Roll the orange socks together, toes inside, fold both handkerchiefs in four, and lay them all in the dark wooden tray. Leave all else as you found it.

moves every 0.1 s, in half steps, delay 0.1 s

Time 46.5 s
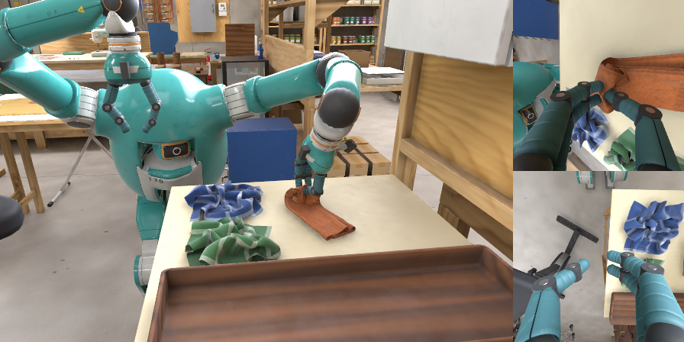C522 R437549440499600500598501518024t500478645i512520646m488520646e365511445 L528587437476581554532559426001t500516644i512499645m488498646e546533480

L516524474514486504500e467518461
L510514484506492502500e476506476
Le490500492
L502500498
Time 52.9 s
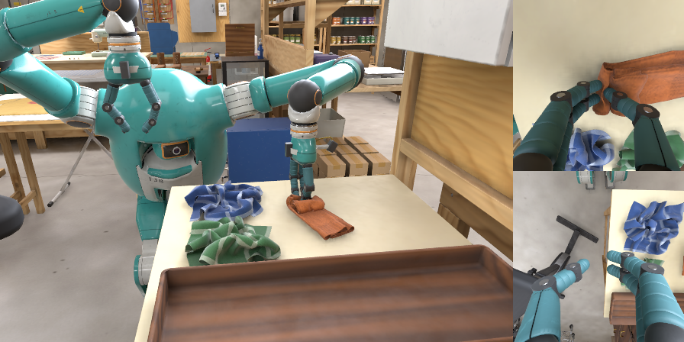C522 R437549440499600500598501518024t500478645i512520646m488520646e365511445 L527596447501600494521494402001t500514645i512497646m488496647e564534515

Lt500485495i500510496m500510495
L500500504
L496492512504498500500i500509495
L494480516506496502500t500487494m500510495
L494464512510494502500i500510495m500511495
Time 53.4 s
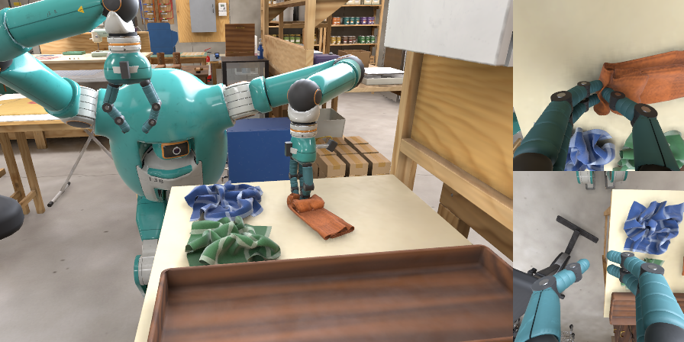C522 R437549440499600500598501518024t500478645i512520646m488520646e365511445 L526594449501600496521496402000t500513645i512498647m488496647e564534516

L498452494516490504500
L507450468524486506500
L515456444530482509500e467476421
L521468430536478513500e456480403
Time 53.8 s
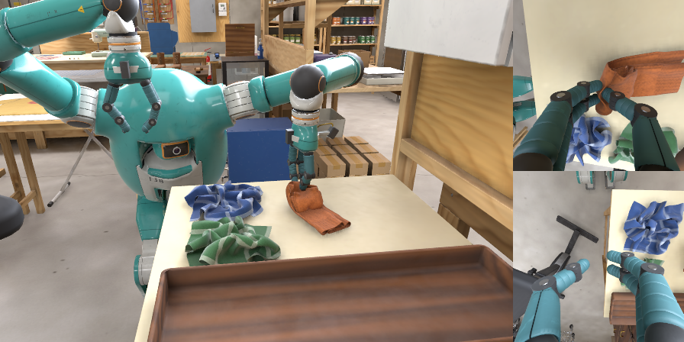C522 R437549440499600500598501518024t500478645i512520646m488520646e365511445 L527584446496599510529510405000t500513645i512498647m488496647e560530505

L525482430538476515500e450494399
L527502438534478515500e450510403
L531516443532480515500
L531526451524482510500
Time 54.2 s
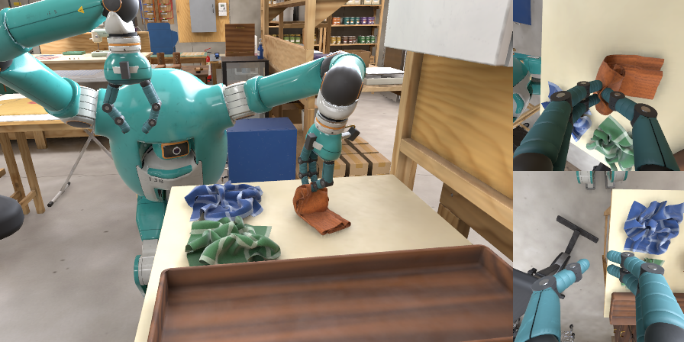C522 R437549440499600500598501518024t500478645i512520646m488520646e365511445 L532583431480591537542542420000t500512645i512497647m488496647e548532484

L531534455518486508500
L525530466512490506500
L514522478506494504500e465518459
L508510490e480500482
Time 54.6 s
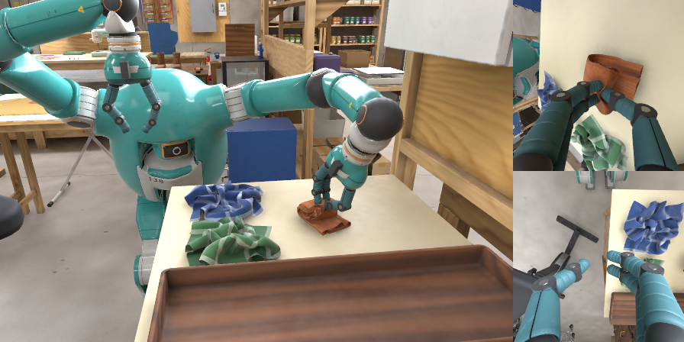C522 R437549439499600500598501518024t500478645i512520646m488520646e365511445 L536588424472585544545552428000t500512645i512497647m488496647e539539471

L504500496e492494492
L502500500500500498500
hold
hold
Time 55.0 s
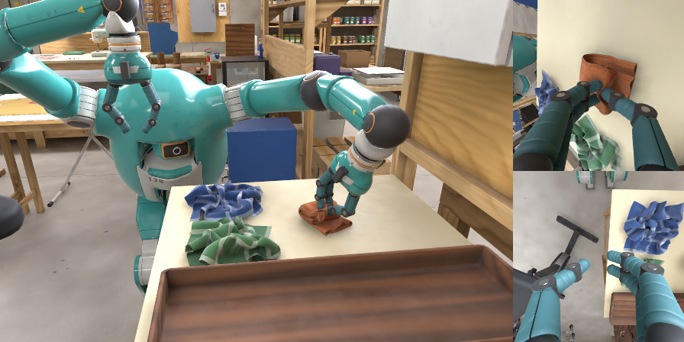C522 R437549440499600500598501518024t500478645i512520646m488520646e365511445 L537589423472585544545552428000t500512645i512497647m488496647e537538470

hold
Lt500488495i500510495
Lt500492496i500505496m500506496
Lt500504499i500491499m500492499
Lt500514501i500478500m500479500
Lt500517501i500477500m500477500
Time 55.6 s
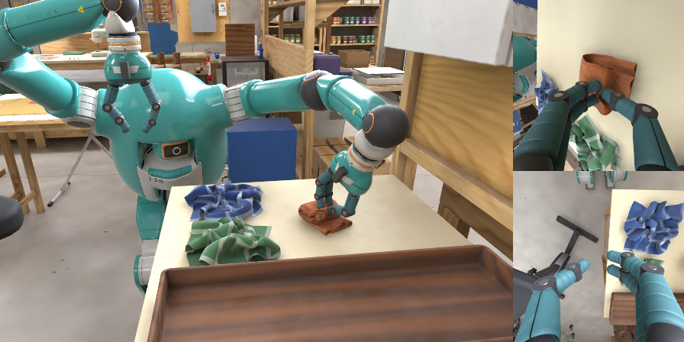C522 R437549440499600500598501518024t500478645i512520646m488520646e365511445 L537589423472585544546552428008t500515644i512491646m488491646e537538470

Lt500515502i500480501m500480501
Lt500507500i500490500m500490500
hold
hold
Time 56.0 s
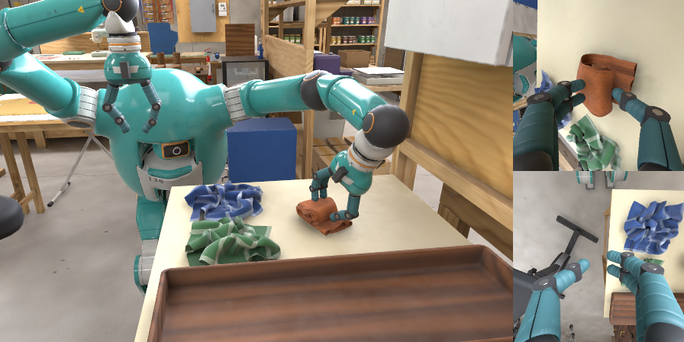C522 R437549440499600500598501518024t500478645i512520646m488520646e365511445 L537589423472585544546552428040t500529645i512472646m488472647e537538470

L502496496498502498500
L504490492494504498500
L504478492486508494500
L504464494476514486500
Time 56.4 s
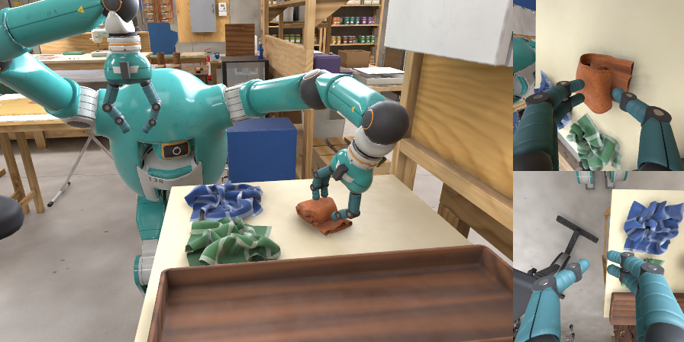C522 R437549439499600500598501518024t500478645i512520646m488520646e365511445 L538587422476588541544547424040t500529645i512472646m488472647e538536472

L498462506470512481500
L488470520468506481500
L481476530466502481500
L475484540464496481500
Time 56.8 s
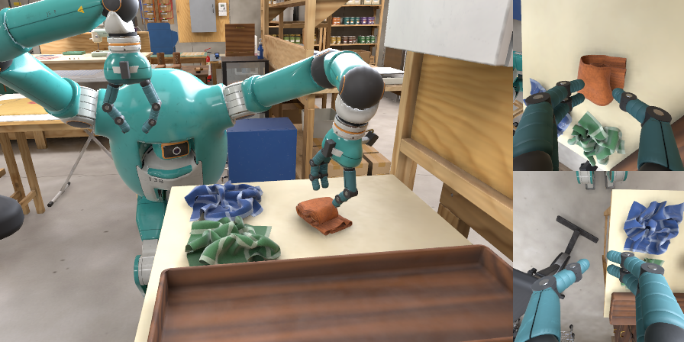C522 R437549440499600500598501518024t500478645i512520646m488520646e365511445 L536579425493598516545518413040t500529645i512472646m488472647e548525488

L469492547464490481500
L467496549466490483500
L471498539474492486500e533516559
L482500524484494492500e521520532
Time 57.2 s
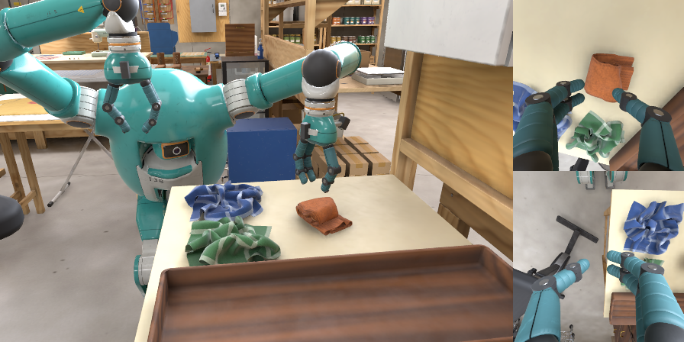C522 R437549440499600500598501518024t500478645i512520646m488520646e365511445 L530578434505600493552491415040t500529645i512472646m488472647e558525505

L494502512494496496500
hold
L498500500
hold
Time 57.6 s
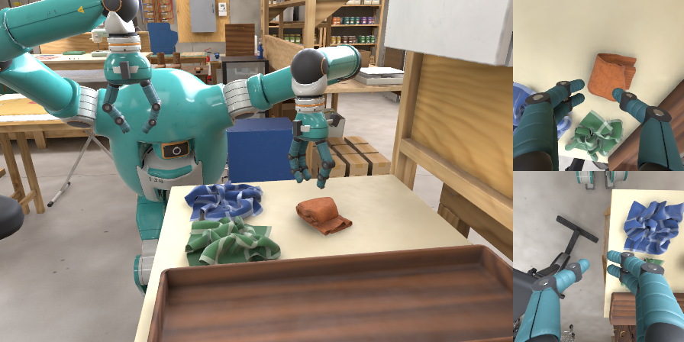C522 R437549440499600500598501518024t500478645i512520646m488520646e365511445 L530578435506599491553490416040t500529645i512472646m488472647e559527507

L500500498502502498500t500508500i500492500m500492500
L502502494508502494500t500517500i500484500m500484500
L502502486514504488500t500524500i500476500m500476500
L502504476522506480500t500524500i500472500m500473500
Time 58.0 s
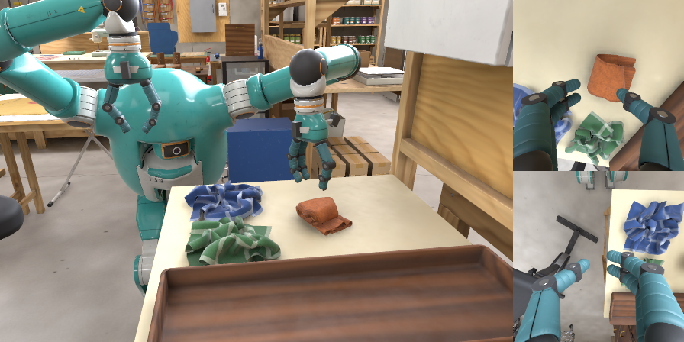C522 R437549440499600500598501518024t500478645i512520646m488520646e365511445 L530579433510599497551492414067t500543646i512459647m488459647e557525502

L503506470529508473500t500521500i500478500m500478500
L505506468531510471500t500514500
L507510472529510473500
L508522480522508478500
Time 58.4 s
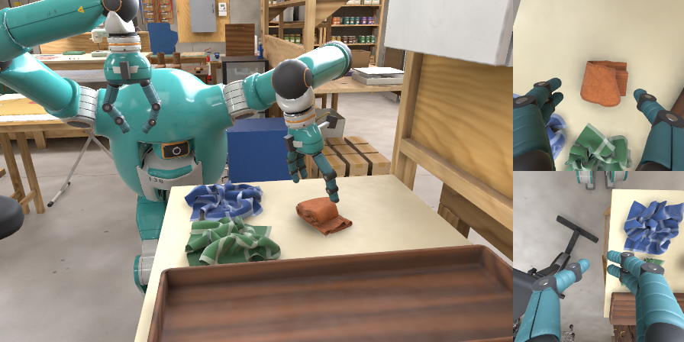C522 R437549440499600500598501518024t500478645i512520646m488520646e365511445 L531580427530594517545501411109t500563646i512438647m488438647e545523486

L512536488516504484500
L516550498508502492500
L512554504e504514496
L508550504
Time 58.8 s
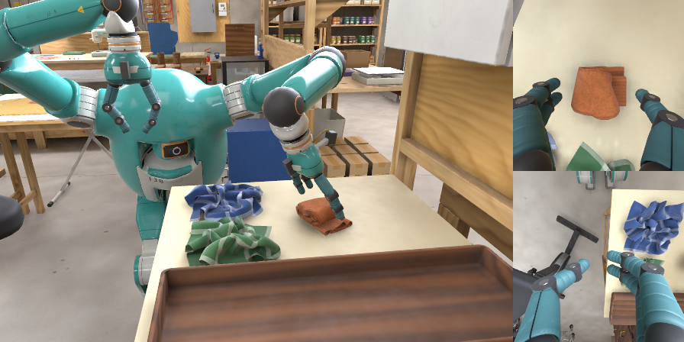C522 R437549440499600500598501518024t500478645i512520646m488520646e365511445 L534591427537590523543505410110t500564646i512438647m488437647e543526481

L504540502
L502530502
L500516500
L500506500
